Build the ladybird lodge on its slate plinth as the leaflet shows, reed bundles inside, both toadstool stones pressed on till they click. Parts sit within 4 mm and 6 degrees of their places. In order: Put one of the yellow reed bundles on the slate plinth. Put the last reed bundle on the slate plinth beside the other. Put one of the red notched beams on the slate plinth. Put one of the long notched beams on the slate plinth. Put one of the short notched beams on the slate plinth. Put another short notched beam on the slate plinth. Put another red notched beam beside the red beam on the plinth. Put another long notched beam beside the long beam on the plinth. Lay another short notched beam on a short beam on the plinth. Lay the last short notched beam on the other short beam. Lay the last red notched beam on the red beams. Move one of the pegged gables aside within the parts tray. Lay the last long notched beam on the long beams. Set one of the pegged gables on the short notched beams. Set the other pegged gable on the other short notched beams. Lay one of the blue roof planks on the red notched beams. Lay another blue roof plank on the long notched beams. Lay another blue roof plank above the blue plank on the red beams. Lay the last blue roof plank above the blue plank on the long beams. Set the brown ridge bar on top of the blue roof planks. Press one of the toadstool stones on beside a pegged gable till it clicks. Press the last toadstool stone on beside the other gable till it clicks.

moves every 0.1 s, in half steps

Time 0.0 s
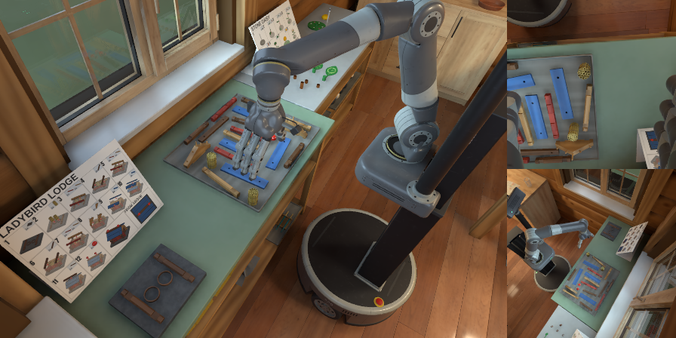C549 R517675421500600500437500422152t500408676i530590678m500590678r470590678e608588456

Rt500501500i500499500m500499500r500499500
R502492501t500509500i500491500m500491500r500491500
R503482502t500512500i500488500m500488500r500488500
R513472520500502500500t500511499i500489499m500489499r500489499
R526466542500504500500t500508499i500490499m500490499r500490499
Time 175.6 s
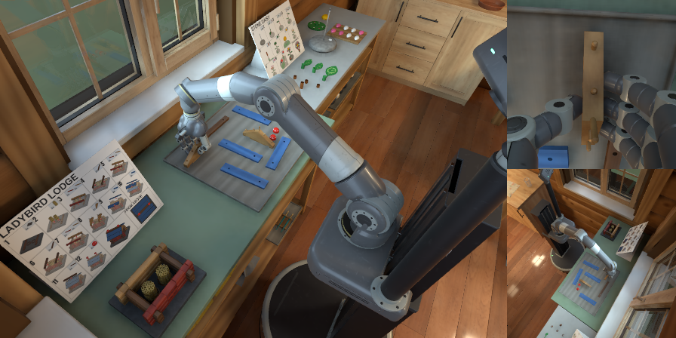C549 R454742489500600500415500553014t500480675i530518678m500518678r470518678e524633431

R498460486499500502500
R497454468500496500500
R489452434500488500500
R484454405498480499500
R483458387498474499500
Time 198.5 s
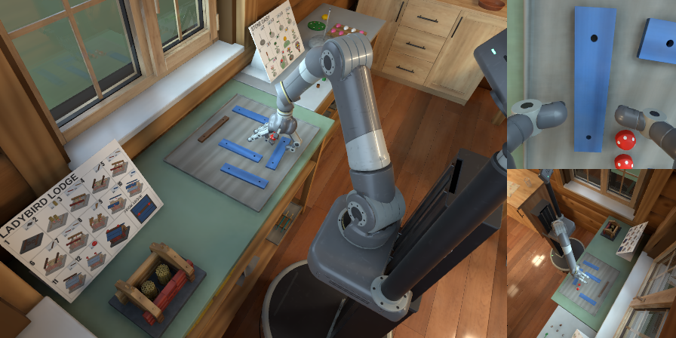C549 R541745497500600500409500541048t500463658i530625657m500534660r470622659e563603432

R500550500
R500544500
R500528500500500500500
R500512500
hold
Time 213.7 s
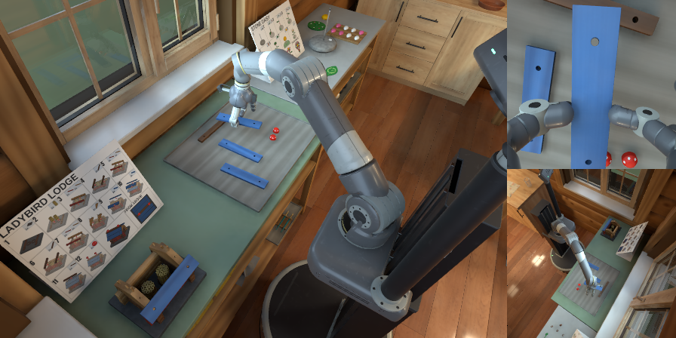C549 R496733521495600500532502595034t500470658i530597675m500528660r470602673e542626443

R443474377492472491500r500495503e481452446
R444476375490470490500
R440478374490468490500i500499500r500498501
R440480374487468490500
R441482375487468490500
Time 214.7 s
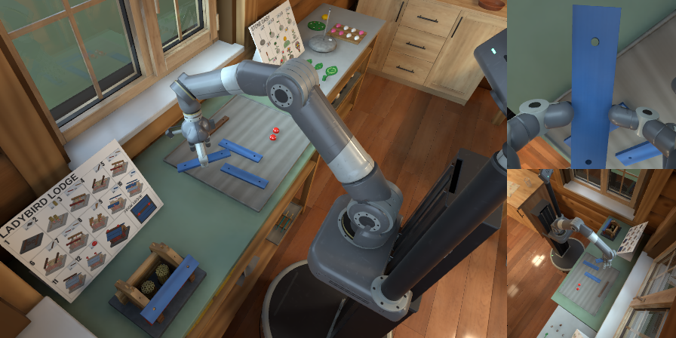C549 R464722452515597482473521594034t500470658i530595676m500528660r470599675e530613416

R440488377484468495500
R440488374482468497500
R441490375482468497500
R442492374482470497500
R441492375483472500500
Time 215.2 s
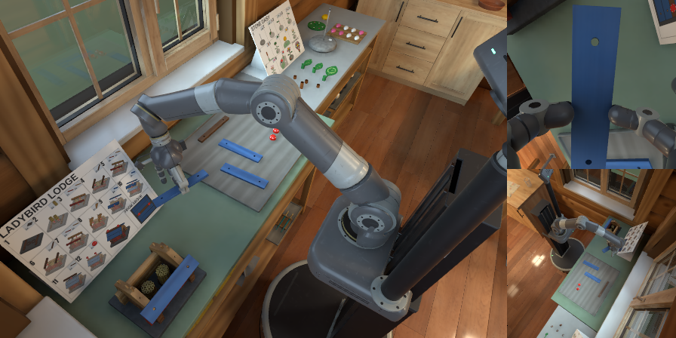C549 R448719417525593473448536578034t500470658i530595676m500528660r470599675e520618407

R441492375483472500500
R441494375483474500500
R441496373483476500500
R442498374484478501500
R443500377484480501500
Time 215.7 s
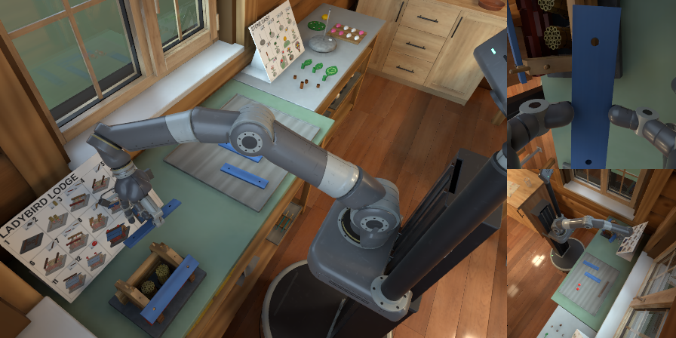C549 R433718382532589467432546557034t500470658i530595676m500528660r470599675e507632397

R445504381484482501500
R453510399489486502500
R463514419490490503500
R477514448493494502500
R486516472
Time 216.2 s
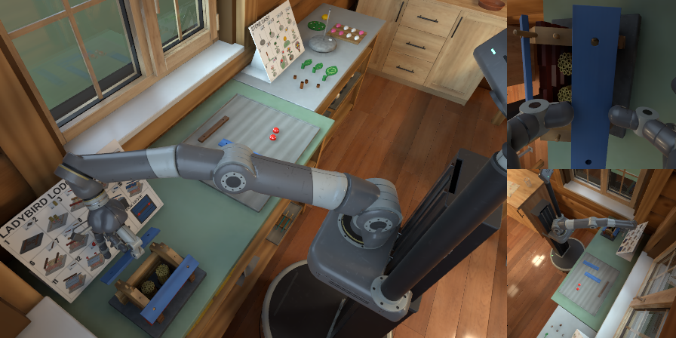C549 R423721360535586463426550545034t500470658i530595676m500528660r470599675e497653384

hold
R498502499
hold
hold
R503506500503500500500
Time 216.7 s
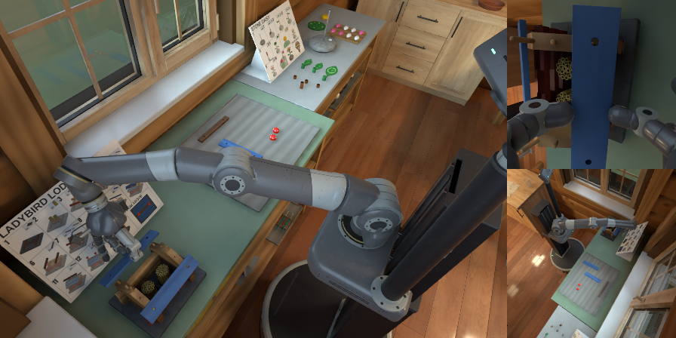C549 R422722359535586463426550545034t500470658i530595676m500528660r470599675e496655383

R510512497
R512516494503498500500
R511516496
R508516496502500501500
R507514498
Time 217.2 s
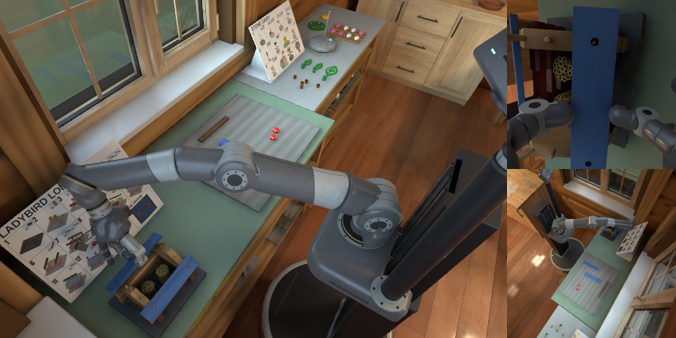C549 R425726358536587465426549546034t500470658i530595676m500528660r470599675e498650383

R507510498
R505510496
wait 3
Rt500503499m500494498
Rt500501500m500499500
Rt500498500m500502500
Rt500497500m500503500
Rt500495500m500505500
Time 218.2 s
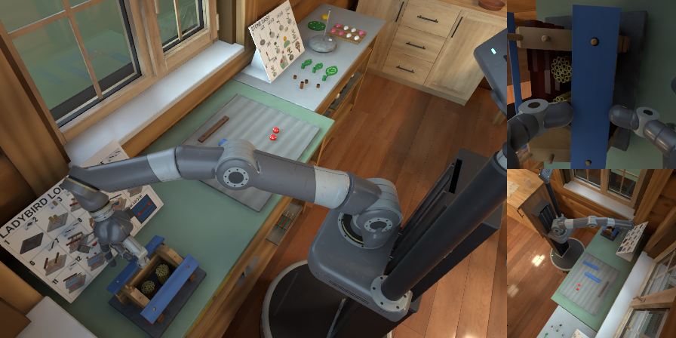C549 R426728357535587465426549546037t500469658i530595676m500529660r470599675e498649384

Rt500493501i500509496m500507501r500507496
Rt500495500i500517491r500515491
Ri500517490m500503500r500516490
Rt500499500i500516489r500514490
Ri500514489r500511491
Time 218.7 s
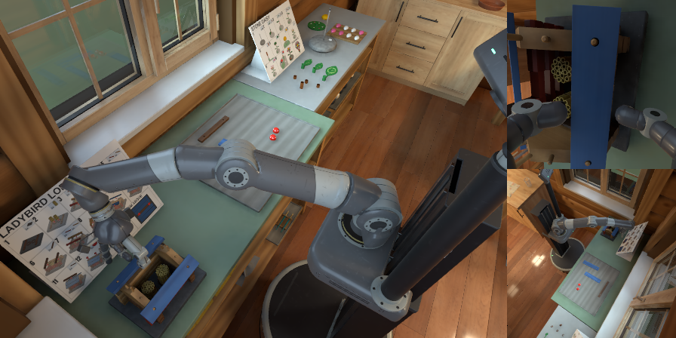C549 R426728357535587465426549546048t500463658i530613666m500535661r470615665e498648384

Ri500511492r500509492
Ri500507494r500507494
hold
R499494502t500500499i500500499
R494486505i500505496
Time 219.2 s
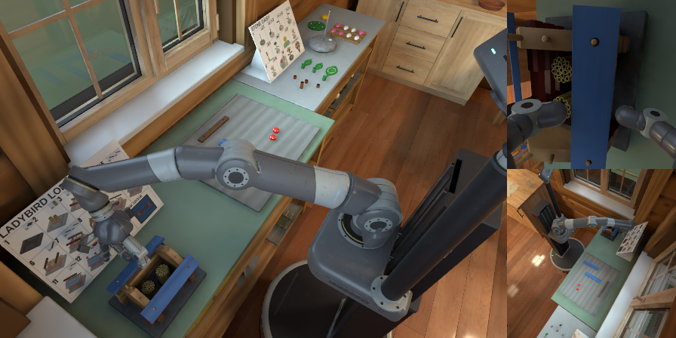C549 R426727357535587465426549546049t500463659i530620661m500535661r470625657e498649384

R492476511i500505496
R496470519
R510470540503504500500
R529472567507510498500
R546478592511516498500
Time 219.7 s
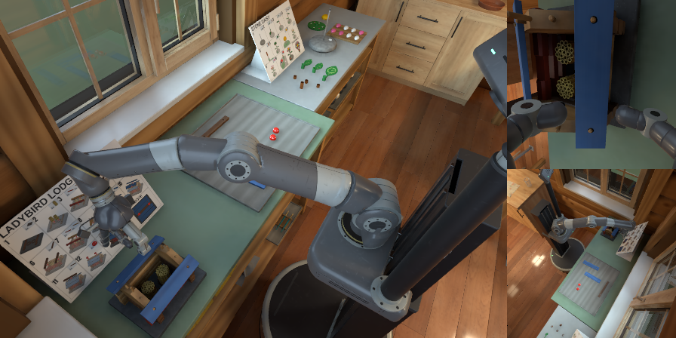C549 R427720366534588466428548550049t500463658i530624657m500535661r470625657e501643388

R557486611515524496500e551412556
R562494620518528496500
R566500622520532497500
R567504621521534498500
R567506621523536500500
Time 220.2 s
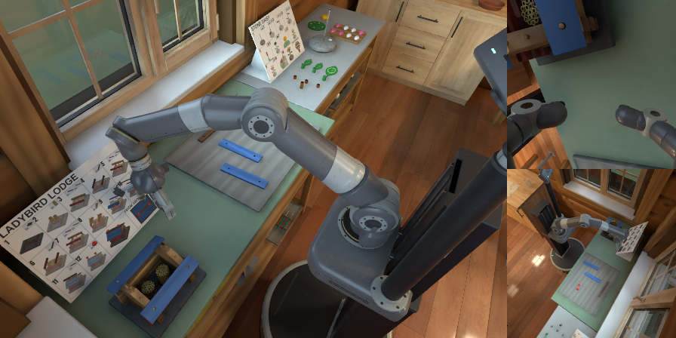C549 R442719395528592471444540572049t500463658i530625657m500535661r470625657e516621400

R567508621523540500500
R568510619521542498500
R568512619520542500500
R568516619522542501500
R568516619520544503500
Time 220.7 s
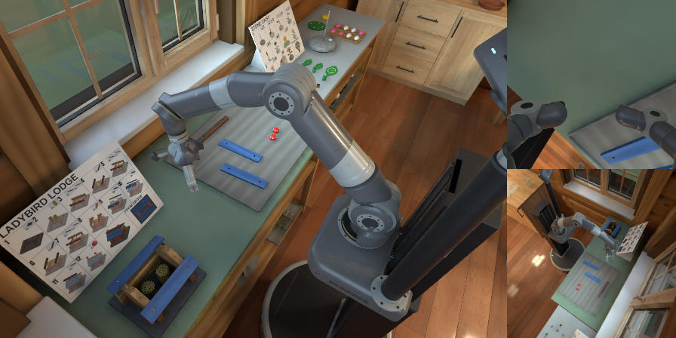C549 R462723432518597482481521596049t500463658i530625657m500535661r470625657e528609406

R568518616519544504500
R568520619519542504500
R569522617516542505500
R568524616515540506500
R568526616514538508500
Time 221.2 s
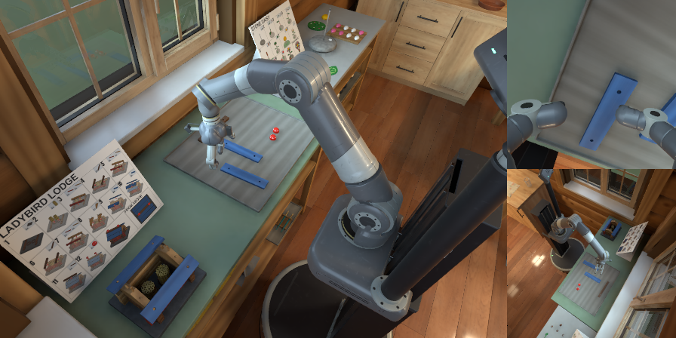C549 R481729465508599492521506598049t500463658i530625657m500535661r470625657e535607413

R568528616512536507500
R567532613511532506500
R559536602510528507500
R547536583508522506500
R534532558505514504500
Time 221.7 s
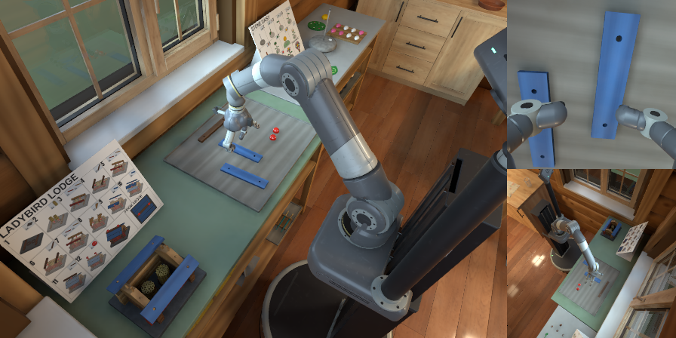C549 R497738494501600499548501588049t500463658i530625657m500535661r470625657e539612426

R519526532
R508518513
hold
hold
hold
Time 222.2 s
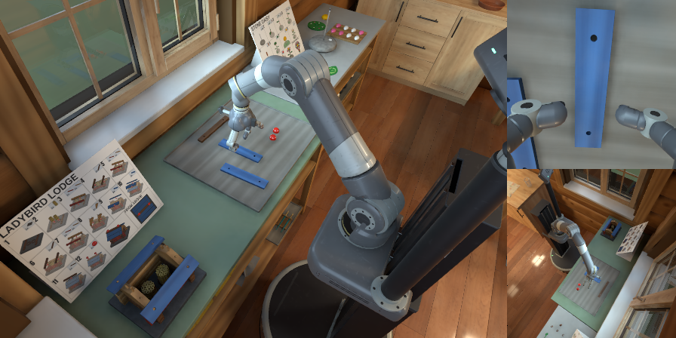C549 R500742498500600500550500586049t500463658i530625657m500535661r470625657e539614429

hold
R500510500
R500524500
R500540500
R500548500
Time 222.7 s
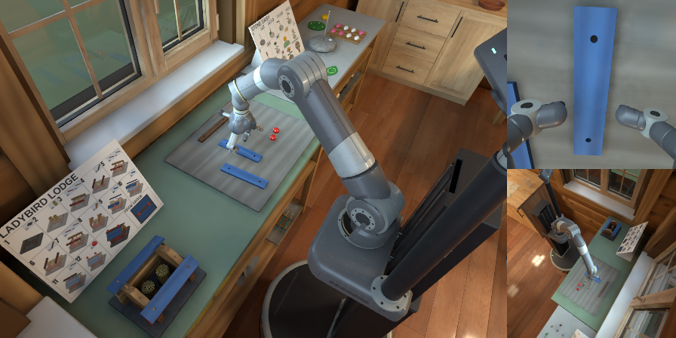C549 R500747498500600500550500586049t500463658i530625657m500535661r470625657e537617430

R500542500502500501500
R500528500
R500512500
hold
Rm500499499
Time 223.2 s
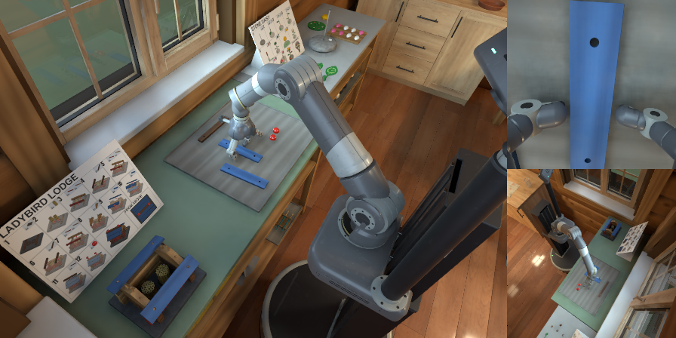C549 R499753498500600500550500586049t500463658i530625657m500535661r470625657e536620432

Rt500504500m500496499
Rt500512500m500488500
Rt500501500m500498499r500499501
Rt500504500m500498500r500500501
Rt500502499i500499500m500497498r500499501
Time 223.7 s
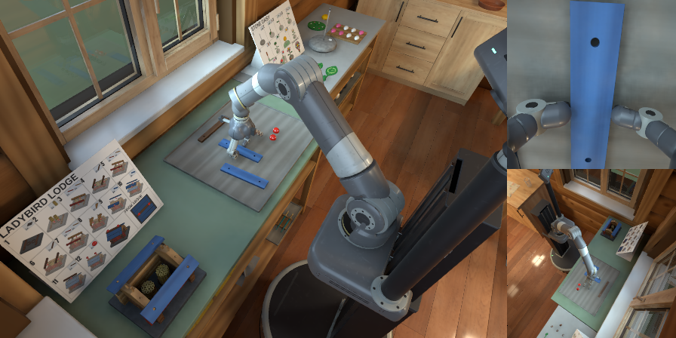C549 R499753498500600500550500586039t500468658i530624657m500530660r470625657e536620432

Rt500505498i500496503m500493497r500495505
Rt500506497i500493506m500490496r500491507
Rt500505498i500492506m500493498r500491507
Rt500503500i500492506m500497500
Ri500492506r500493505
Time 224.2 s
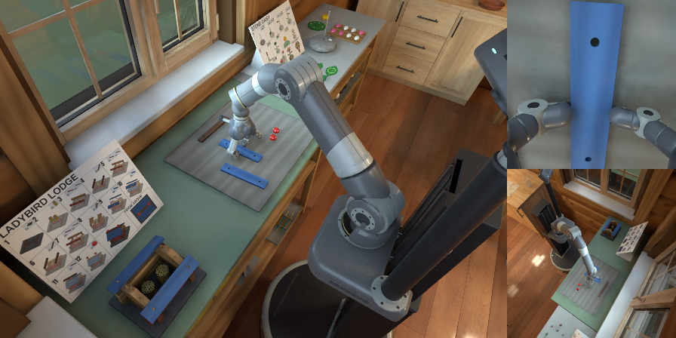C549 R499753498500600501550500586035t500469658i530615665m500528659r470615665e536620432

Ri500494504r500495503
hold
R501496498498500499500t500503499i500497502m500496500r500497502
R501482498
R500462497t500503499m500495499
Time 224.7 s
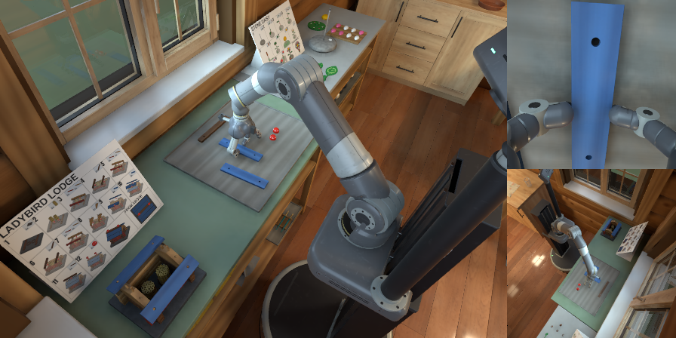C549 R500750498500600501550499586035t500470658i530610668m500528660r470611668e536619431

R497446490t500504499i500498501m500494498r500497502
R488442466499496502500t500505498i500496502m500493497r500496503
R478442436500488503500t500506498i500494503m500492497r500495503e522448454
R469442409504480505500i500494504m500491497r500495503
R465444391505474506500t500507497i500494504m500490496r500496502
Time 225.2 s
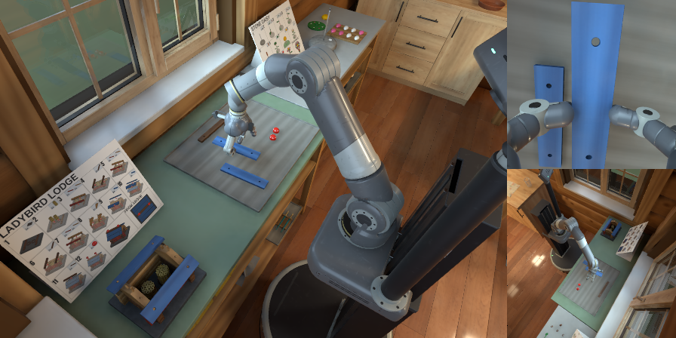C549 R494734482496600502541499591034t500470658i530604672m500528660r470605671e542606420

R460448380505470506500i500494504r500495503
R460454377507466508500i500494503m500489495r500494503
R460458377510464507500
R460460374510462507500i500497501r500496502
R458462373510460507500i500497501r500496502
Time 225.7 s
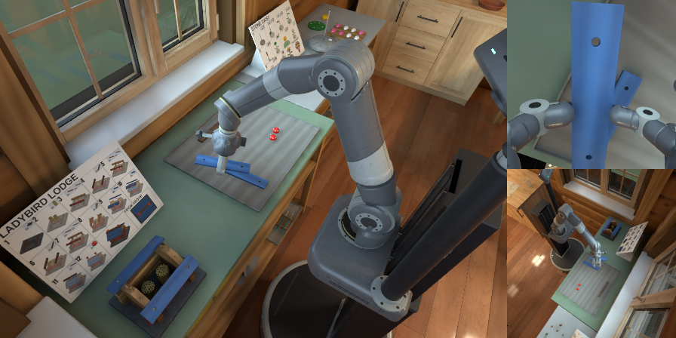C549 R483722448487599509508492599034t500470658i530597675m500528660r470598675e552591399

R460466374512458507500
R460468374514458508500
R458470373515458506500
R458472373515458506500
R458474370516458505500
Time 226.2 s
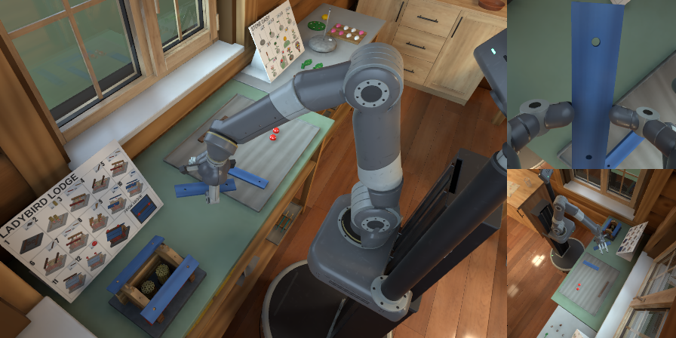C549 R471714413475596516469477592034t500470658i530595676m500528660r470596676e561585383

R459476371518458503500
R459480371518460503500
R458482370518462506500
R458484370519464504500
R458490370519466502500
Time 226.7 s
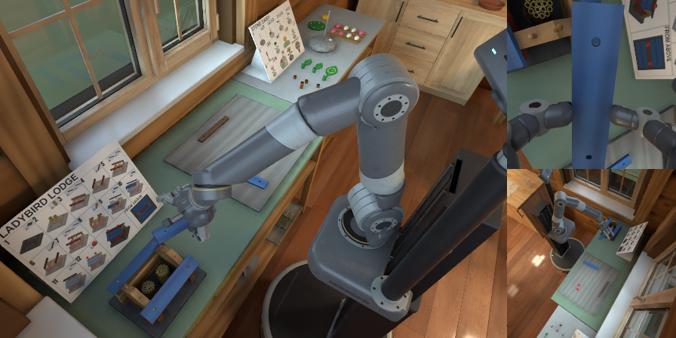C549 R460708378465591522440460569034t500470658i530595676m500528660r470596676e562585373

R455498371519468502500
R458506373516472502500
R462514378513474502500
R467526400512480501500
R477536428509488502500
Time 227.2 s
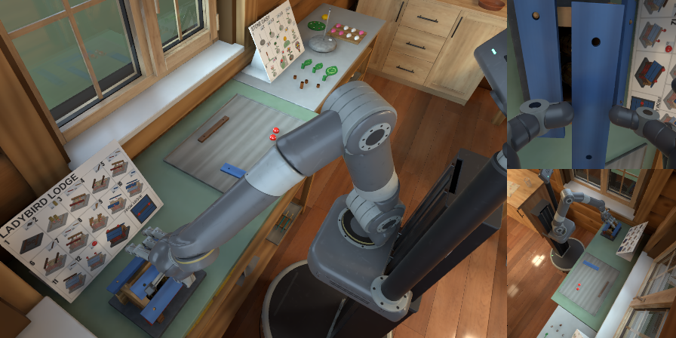C549 R449713346459587526427451548034t500470658i530595676m500528660r470596676e550590361

R487536460
R496528485
R498514499
R500504500
hold
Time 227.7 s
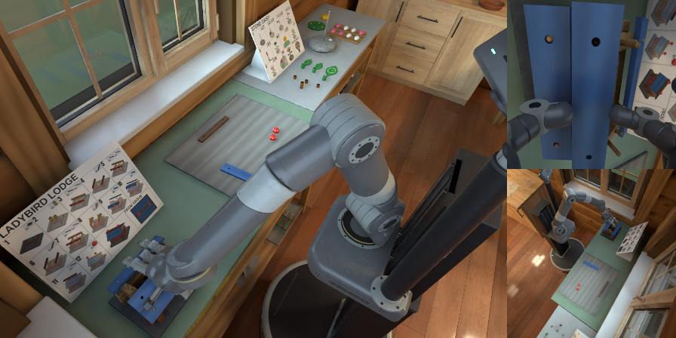C549 R448718343458587526426451546034t500470658i530595676m500528660r470596676e546594356

hold
R500504503500498503500
R500508503504498505500
R498512503
R494514505
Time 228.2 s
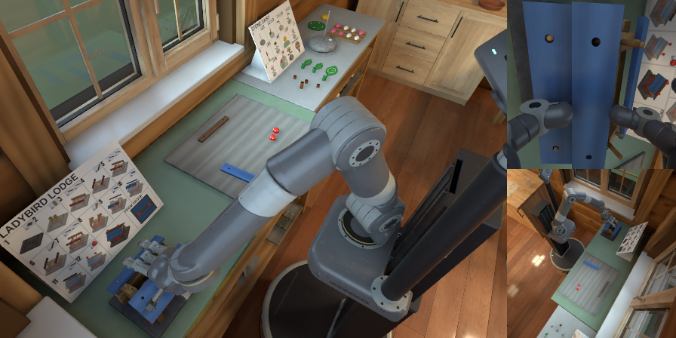C549 R448720343456585527427448545034t500470658i530595676m500528660r470596676e545594355

R494512505
R496508505
R499504502
hold
hold
Rt500503499m500494498r500499500
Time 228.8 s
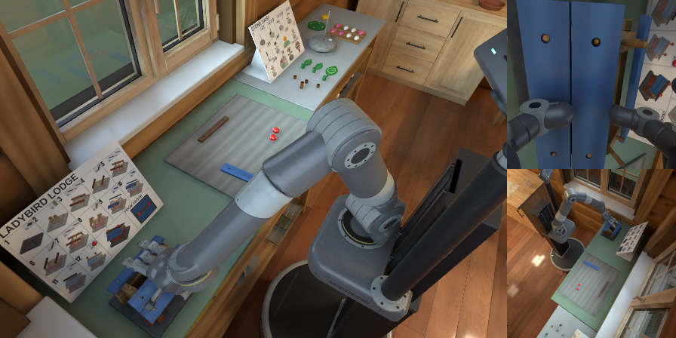C549 R447721344456586527427448545034t500470658i530595676m500528660r470596676e544595354

Rt500499500m500499500r500501500
Rt500498500m500502500r500501500
Rt500497500m500503500
Rt500495500m500505500r500499500
Rt500493501i500508496m500506501r500507496
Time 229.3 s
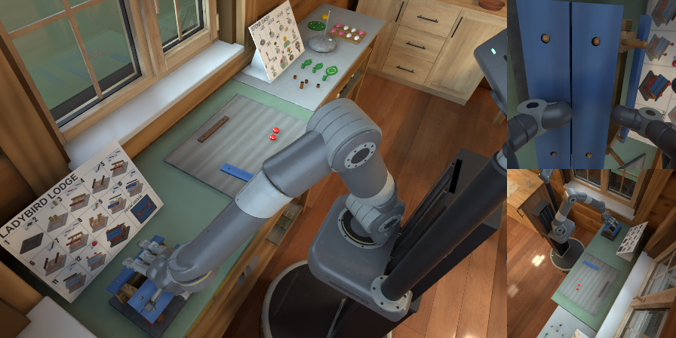C549 R447721344456586527427448545041t500467658i530595676m500531661r470596676e544595354

Rt500493501i500516491r500516491
Rt500494501i500517491m500503500r500517490
Rt500495501i500516490r500516489
Rt500496501i500513490r500512491
Ri500511491r500511491
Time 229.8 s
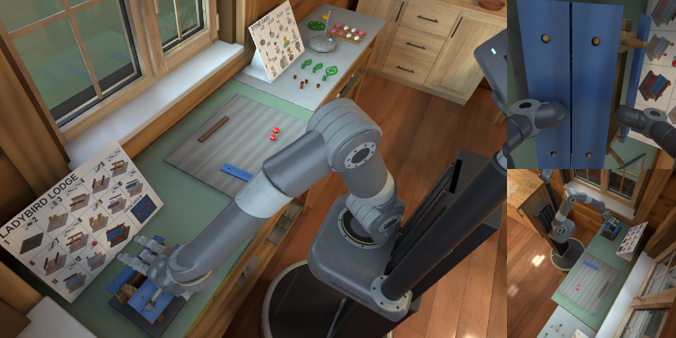C549 R447721344456586527427448545050t500461658i530618662m500535661r470619662e544595354

hold
Ri500505496
Rt500499501
Rr500501499
R501496498t500501501m500499500
R506486495t500502500m500499499
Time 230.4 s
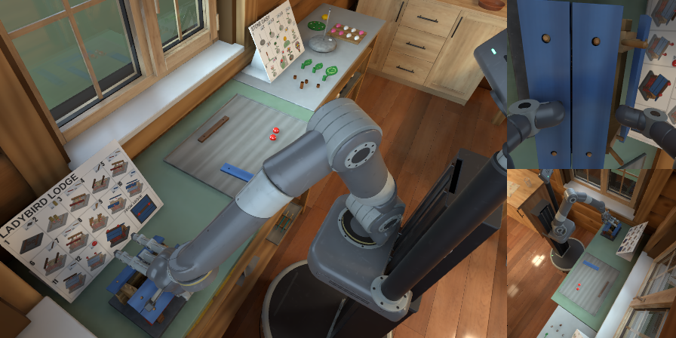C549 R447721344456586527427448545051t500461659i530624657m500535661r470624657e544595354

R513476500
R518466509t500502499
R528468533497504500500
R541476566490512500500
R551488599484522498500
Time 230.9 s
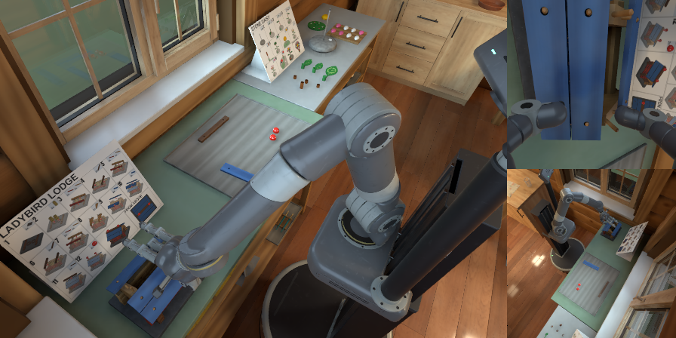C549 R454714351457586526429449549048t500463658i530624657m500534660r470625657e553589360

R558498619480532497500
R559508627475538496500
R558514629474542495500
R557518631474546495500
R557522631473550492500
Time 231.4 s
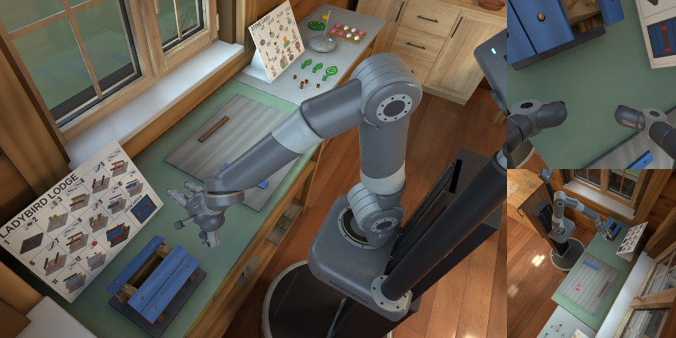C549 R470716385468593519453466581048t500463658i530624657m500534660r470625657e564584374

R556524628474552491500
R555526629477552490500
R555530629477552490500
R554532628480554490500
R552534627481552488500
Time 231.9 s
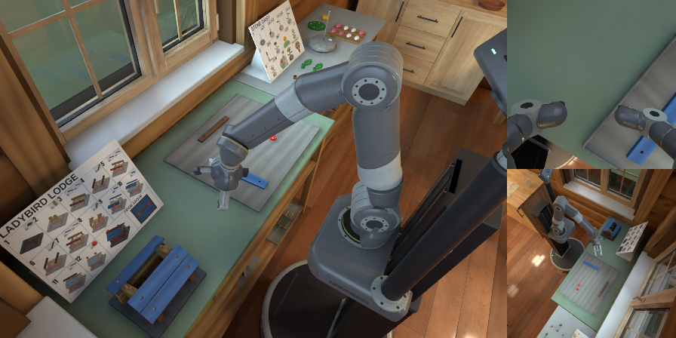C549 R485724420483598510497490599048t500463658i530624657m500534660r470625657e560586386

R552536627484550488500
R552540627487548488500
R552544624490544487500
R547546611493536490500
R540544590496526492500
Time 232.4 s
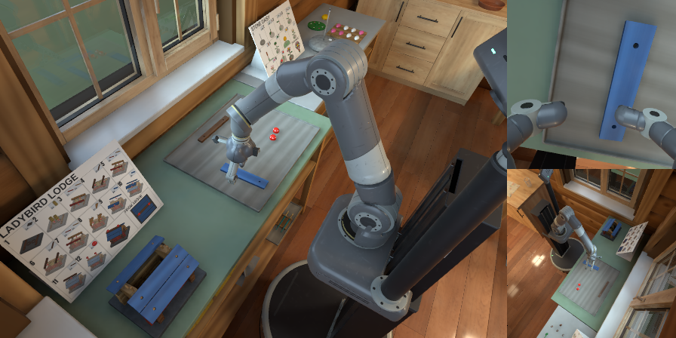C549 R499736454497600501539501592048t500463658i530624657m500534660r470625657e548595404

R527538563499516494500e479530547
R514530535500508497500
R506520515
hold
hold
